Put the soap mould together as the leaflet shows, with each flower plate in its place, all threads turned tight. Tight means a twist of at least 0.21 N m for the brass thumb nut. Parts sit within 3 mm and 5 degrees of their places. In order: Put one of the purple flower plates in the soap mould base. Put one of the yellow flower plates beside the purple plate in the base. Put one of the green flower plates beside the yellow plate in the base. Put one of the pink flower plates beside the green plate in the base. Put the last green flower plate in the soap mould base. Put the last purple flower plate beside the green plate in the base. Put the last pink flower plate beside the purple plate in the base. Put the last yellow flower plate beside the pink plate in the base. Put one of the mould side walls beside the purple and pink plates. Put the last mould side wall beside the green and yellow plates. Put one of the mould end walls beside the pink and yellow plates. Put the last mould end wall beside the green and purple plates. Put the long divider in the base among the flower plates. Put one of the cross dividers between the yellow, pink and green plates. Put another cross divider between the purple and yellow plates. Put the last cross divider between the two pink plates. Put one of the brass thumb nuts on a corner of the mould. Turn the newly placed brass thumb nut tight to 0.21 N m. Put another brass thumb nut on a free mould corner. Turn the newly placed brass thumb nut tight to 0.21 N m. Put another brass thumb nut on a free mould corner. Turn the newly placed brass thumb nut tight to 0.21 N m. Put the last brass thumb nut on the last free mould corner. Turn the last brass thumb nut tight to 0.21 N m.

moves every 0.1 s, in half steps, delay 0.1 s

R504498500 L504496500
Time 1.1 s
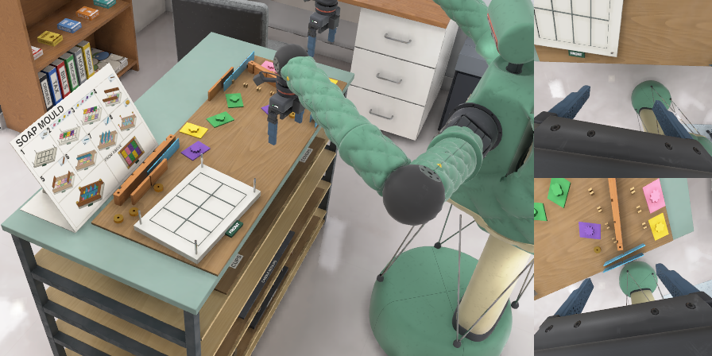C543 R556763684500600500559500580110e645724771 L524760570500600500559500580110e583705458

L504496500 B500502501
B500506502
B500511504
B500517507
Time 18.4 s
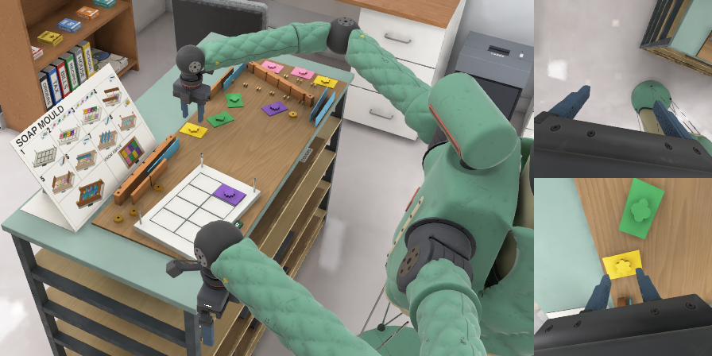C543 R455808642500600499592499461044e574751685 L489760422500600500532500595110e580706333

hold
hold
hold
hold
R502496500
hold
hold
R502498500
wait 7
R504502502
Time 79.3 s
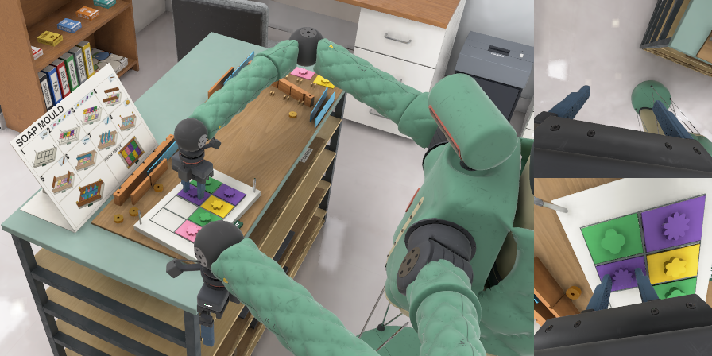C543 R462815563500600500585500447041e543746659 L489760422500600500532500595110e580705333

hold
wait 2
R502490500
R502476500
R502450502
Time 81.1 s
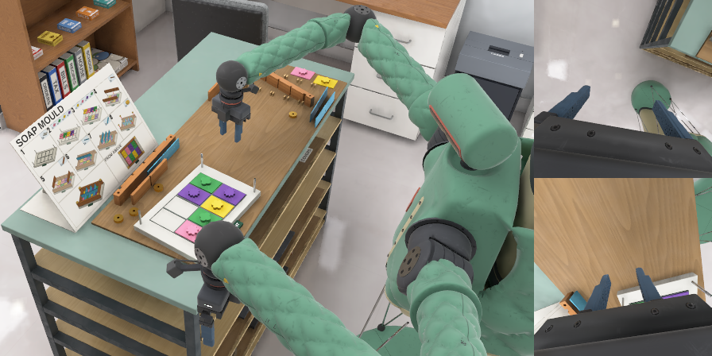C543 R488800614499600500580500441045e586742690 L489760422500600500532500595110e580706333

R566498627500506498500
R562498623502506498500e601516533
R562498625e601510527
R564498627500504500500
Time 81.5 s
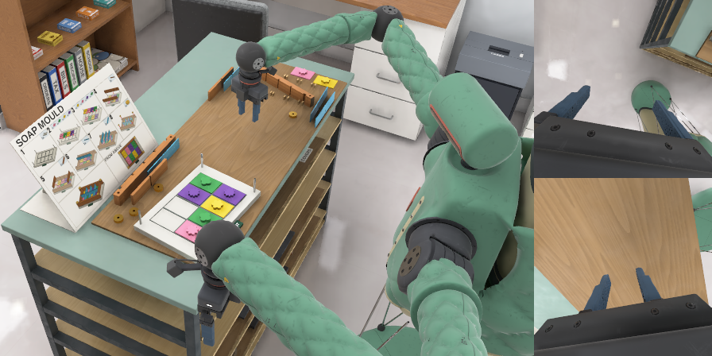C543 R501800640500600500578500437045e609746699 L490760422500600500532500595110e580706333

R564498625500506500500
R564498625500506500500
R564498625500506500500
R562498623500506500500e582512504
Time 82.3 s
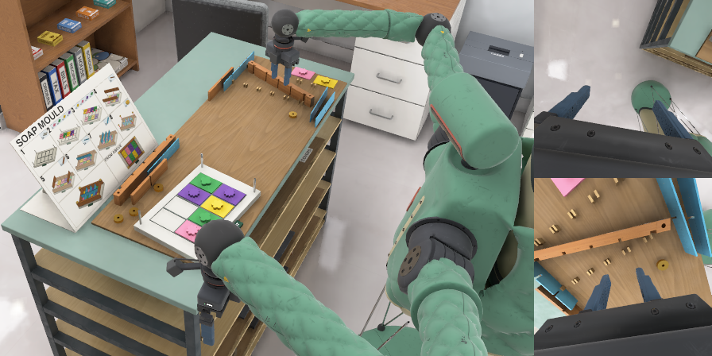C543 R526800692499600500573500432045e650754704 L490760422500600500532500595110e579706333

R564496625
R562496623502504500500
R561498619502506500500
R555498607502506498500
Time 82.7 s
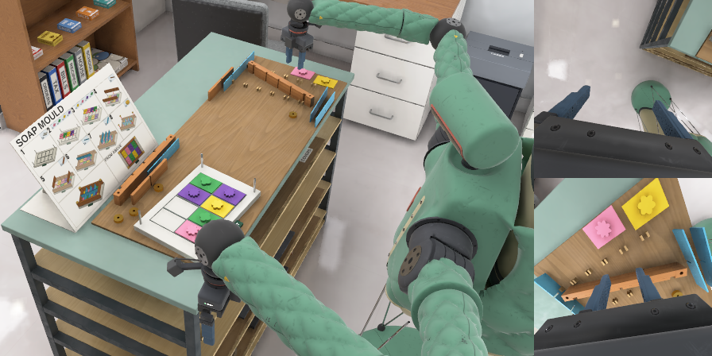C543 R540800718499600499570500429045e663757702 L490760422500600500532500595110e579706333

R542504584502504498500
R526520551
R513536523
R504536504
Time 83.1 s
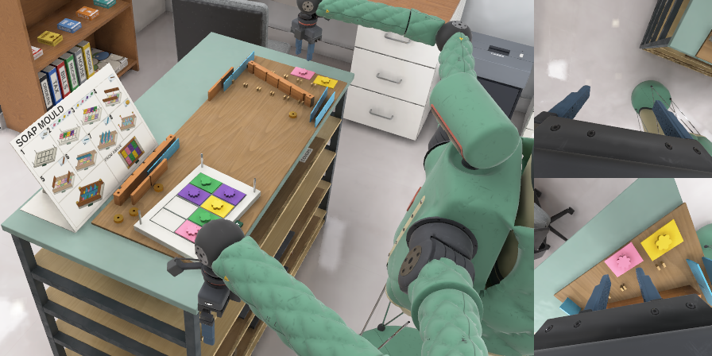C543 R547803734500600500569500427045e669759702 L490760422500600500532500595110e579706333

R500524498
R500510496
hold
hold
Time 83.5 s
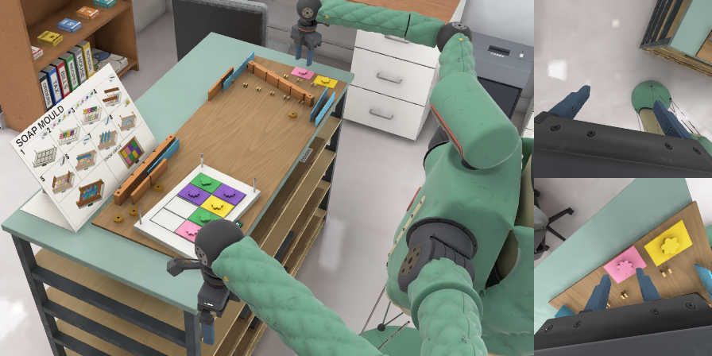C543 R548809734500600500569500427045e669760701 L490760422500600500532500595110e579706333

hold
hold
hold
R498496494
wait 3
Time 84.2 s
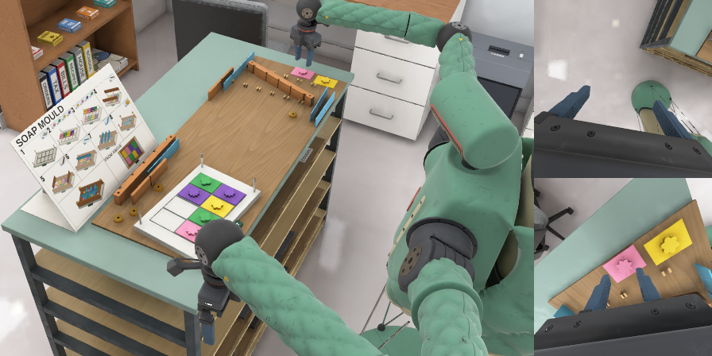C543 R547809734500600500569500427045e669760701 L490760422500600500532500595110e579706333

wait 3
R504500496
R506506494
R506518494
R504530496
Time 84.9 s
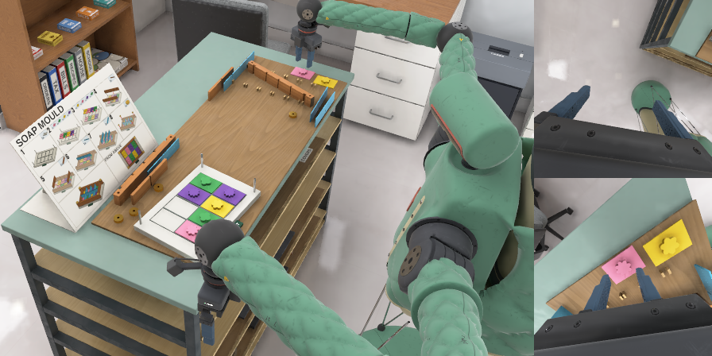C543 R548810733500600500569500427045e670760701 L490760422500600500532500595110e579706333

R502538498
R502538498
R500526498
R500512498
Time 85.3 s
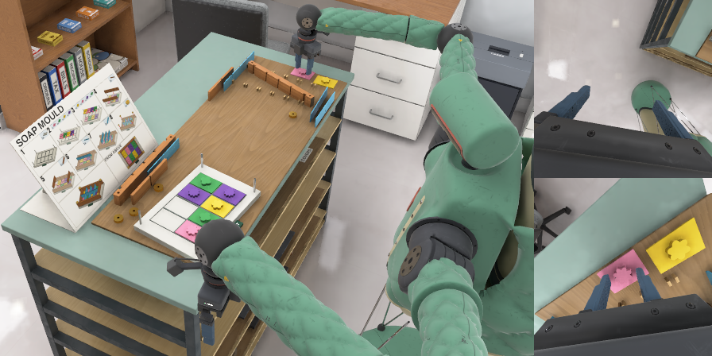C543 R548818733500600500569500427045e670761701 L490760422500600500532500595110e579706333

hold
hold
hold
R502496498500500500460
R502496498500500500460
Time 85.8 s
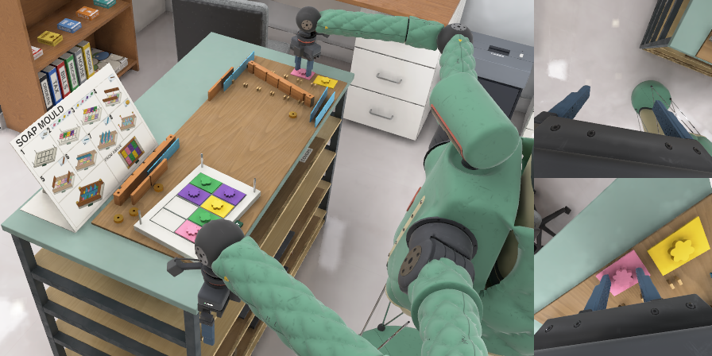C543 R548819733500600500569500427045e670761701 L490760422500600500532500595110e579706333

R502496498500500500460
R500496498500500502460
R500496498500500502490
R500496496500500500490
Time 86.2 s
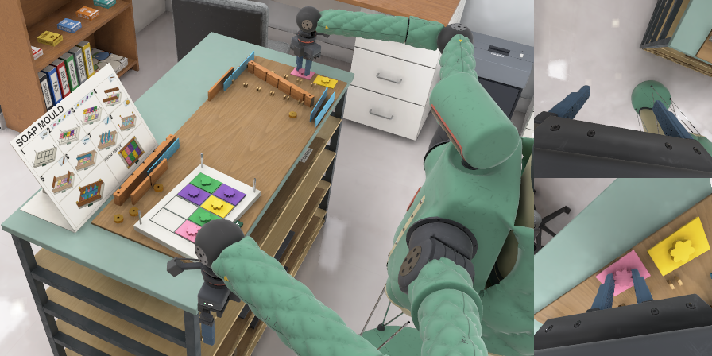C543 R548819733500600500569500427031e670761701 L490760422500600500532500595110e579706333

R502496496500500500490
hold
hold
R500496498
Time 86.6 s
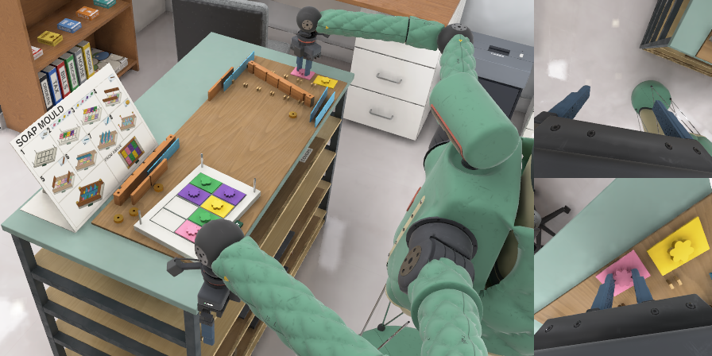C543 R548819733500600500569500427031e670761701 L490760422500600500532500595110e579706333

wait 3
R502488498
R502476498
R500450496
R498426492
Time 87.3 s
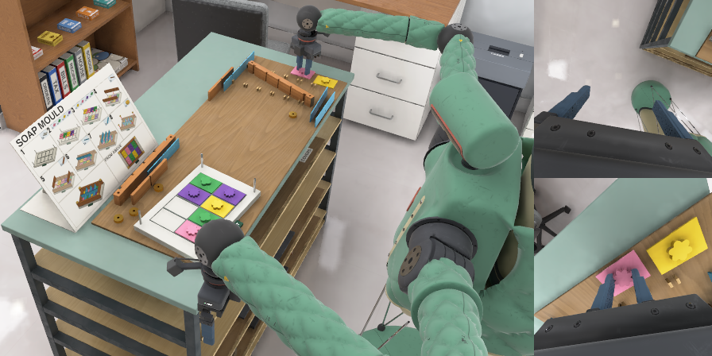C543 R548818733499600500569500427031e670761701 L490760422500600500532500595110e579706333

R487412471
R474414447500502498500e472482505
R456438412e460480506
R445466389500502500500e450480506
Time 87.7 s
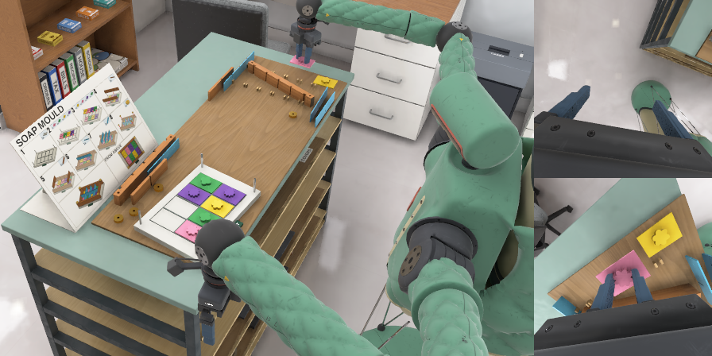C543 R545802728500600500568500427031e668759702 L490760422500600500532500595110e579706333

R440488377500502500500
R438492375
R438496375500502500500
R438496373500504500500
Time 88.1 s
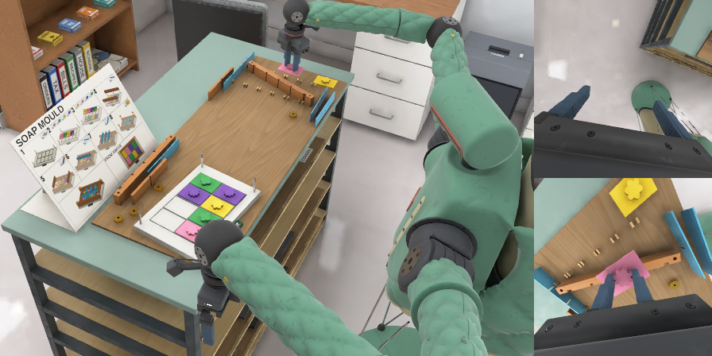C543 R533798704500600500567500426031e659756703 L489760422500600500532500595110e579706333

R440496373e418476502
R440496375498502502500
R438496375498502502500
R438498377
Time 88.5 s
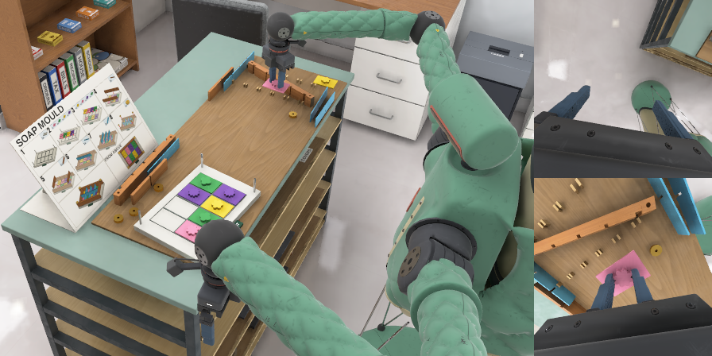C543 R520798678500600501566500425031e643752704 L490760422500600500532500595110e579706333

R438498373500502500500
R438496373e389478485
R440496375500502500500e385476479
R438496373498504502500e381478472
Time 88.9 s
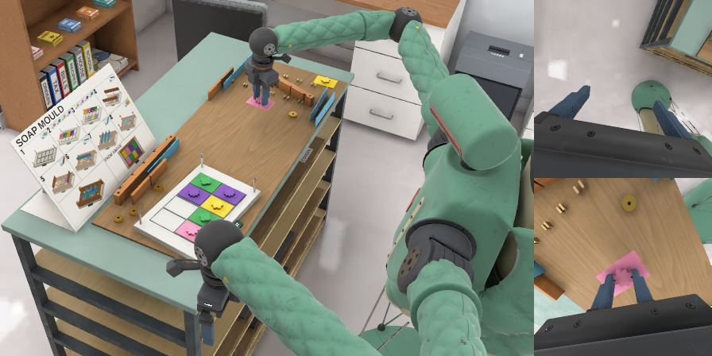C543 R507798653500600501565500424031e623748702 L489760422500600500532500595110e579706333

R438498373e379482466
R438496375e380480460
R440496379500502500500
R440498379
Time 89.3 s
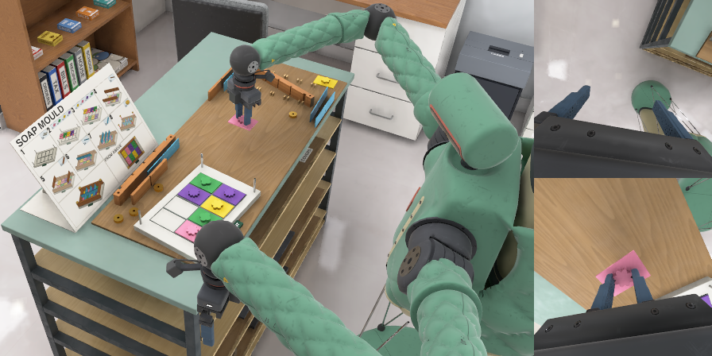C543 R493798626500600500563500422031e599743695 L489760422500600500532500595110e580706333

R438498375500502500500
R440498377500504502500e383486434
R440496377
R440496377498502502500
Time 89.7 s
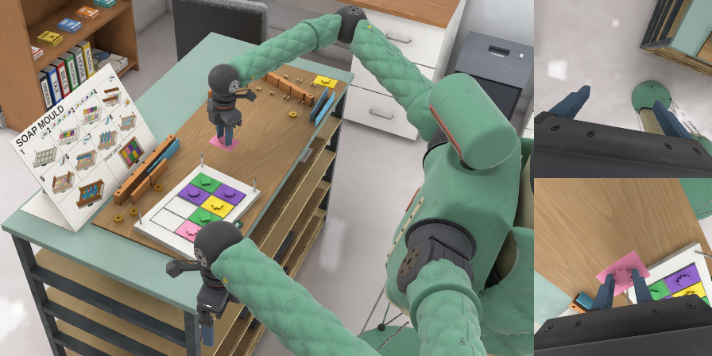C543 R480798601501600501561500421031e575740684 L489760422500600500532500595110e580706333

R440498379498502500500
R440498377e394492409
R440496379500502502500
R441498381500502502500
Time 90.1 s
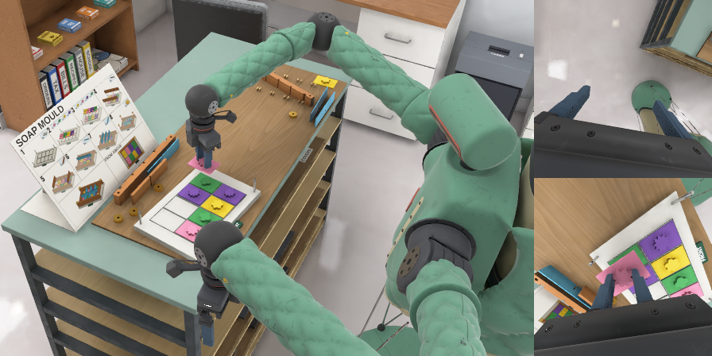C543 R467798575501600500560500420031e553738667 L489760422500600500532500595110e580706333

R449510396500502502500
R458528414500502502500
R474550449
R489562477
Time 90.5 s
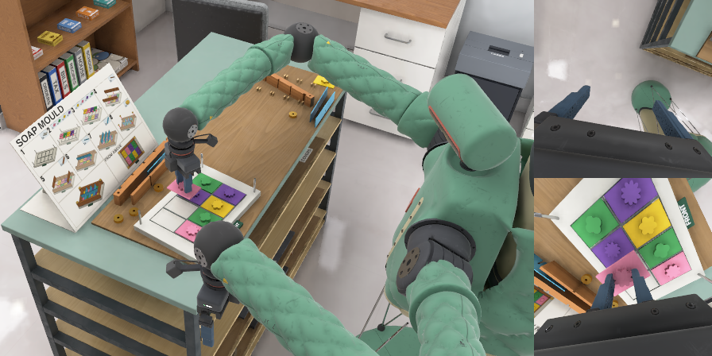C543 R456801553500600501559500419031e537739649 L489760422500600500532500595110e580705333

R500552496
R502530502
R504510502
hold
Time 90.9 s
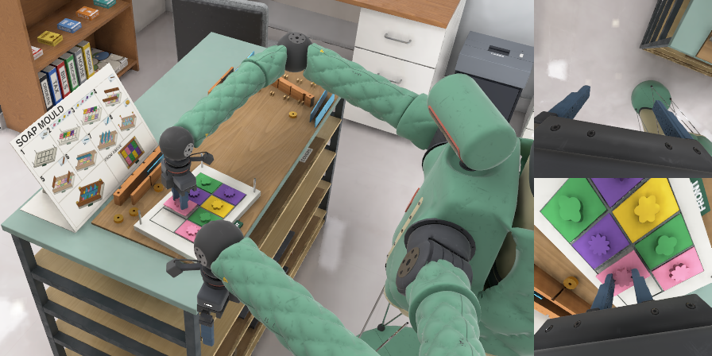C543 R454812550500600500559500419031e534744647 L489760422500600500532500595110e580705333

hold
hold
hold
hold
R502498504
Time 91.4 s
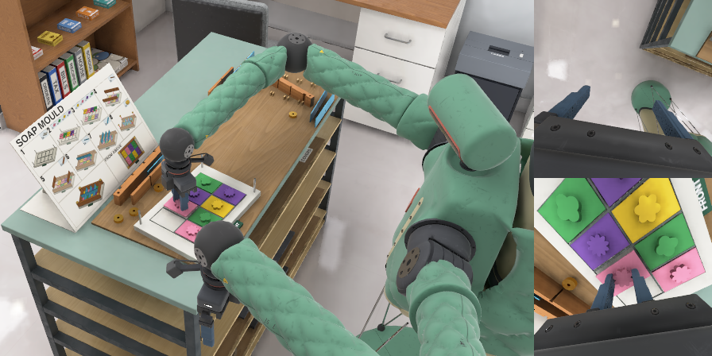C543 R454812549500600500559500419031e534745647 L489760422500600500532500595110e580705333

R504498506
hold
hold
hold
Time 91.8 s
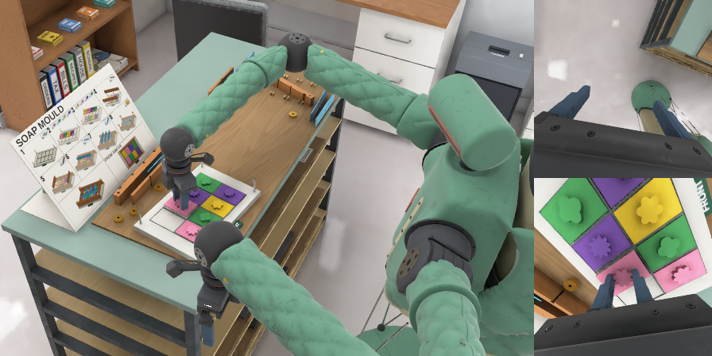C543 R454812550500600500559500419031e534745648 L489760422500600500532500595110e580705333

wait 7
R502498500
R504500500
R504502500
hold
R502502502
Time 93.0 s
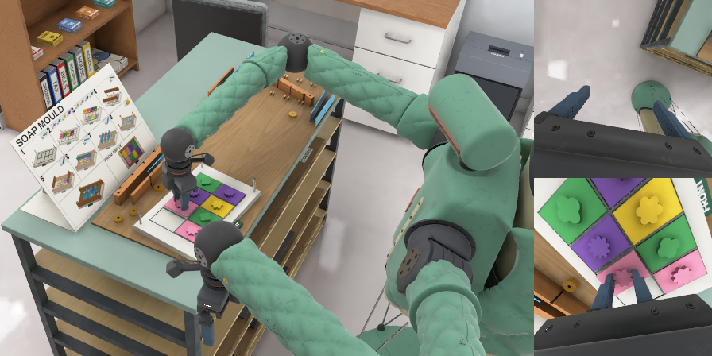C543 R454813550500600500559500419031e534745648 L489760422500600500532500595110e580705333

R502502502
R502504502
R502502500
R504502500
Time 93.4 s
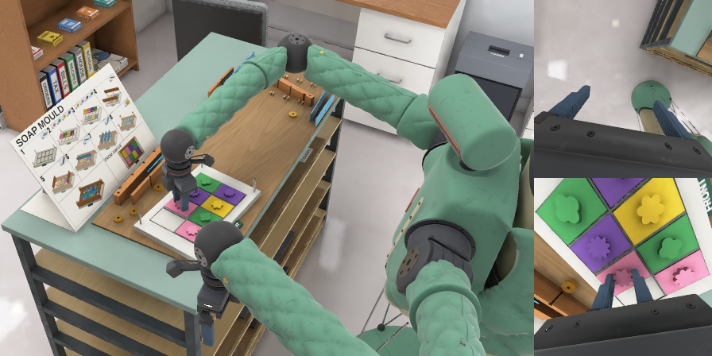C543 R454814550500600500559500419031e534746648 L489760422500600500532500595110e580705333

hold
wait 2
R502498502500500500510
hold
hold
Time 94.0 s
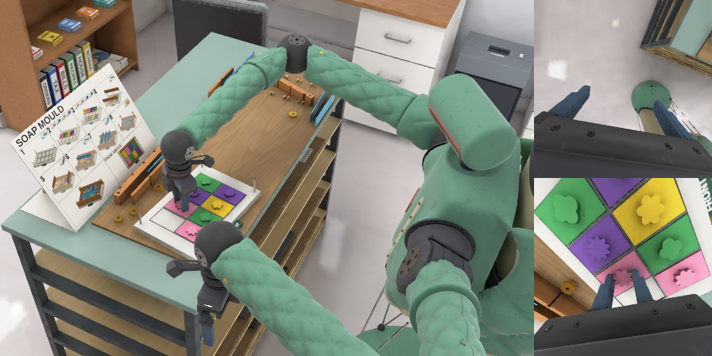C543 R454814550500600500559500419031e534746648 L489760422500600500532500595110e580705333

hold
hold
R502496500
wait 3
R502488500e494496492
R504476502e496486492
